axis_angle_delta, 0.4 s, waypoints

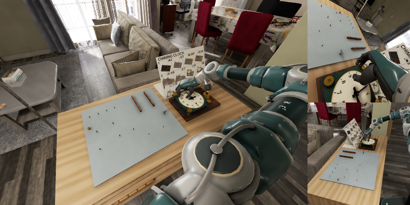R 316 -580 131, 6 0 -100, 92 39 6, 30, tips 15 24 124, 23 69 125, 6 69 125, -10 40 66, -21 39 60. Base. Head -49 47. Camera 103 -66 640, 45 -51 -73, -75 -66 0

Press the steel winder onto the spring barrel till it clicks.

position: 2.9 6.3 -0.7; rotation: 0.02 0.09 -1.00 26.8; thumb: 0.0 0.0 -0.1; index: 0.0 0.0 0.0; middle: 0.0 0.0 0.0; ring: 0.0 0.0 0.0; little: 0.0 0.0 0.0
base: 0.0 0.0 0.0
head: 0.1 0.0
